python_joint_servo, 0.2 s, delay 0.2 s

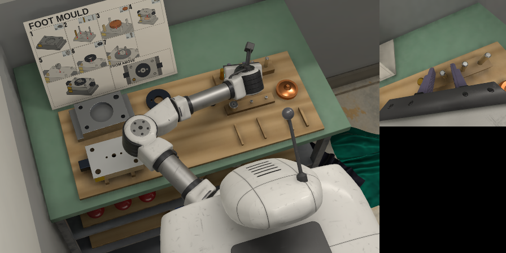R joints -34 94 95 115 134 72 -80, 810 -202 71, 71 -12 -70, -17 -99 0, 38. Torso joints 562. Base. Camera -196 278 1684, 46 -15 -88, -30 -95 1
arm.servo_j([-0.593, 1.634, 1.653, 1.999, 2.338, 1.260, -1.400])
arm.gripper.move(0.038)
torso.move(0.562)
base.move(0.000, 0.000, 0.000)

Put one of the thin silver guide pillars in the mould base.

arm.servo_j([-0.589, 1.638, 1.677, 1.998, 2.350, 1.251, -1.424])
torso.move(0.559)
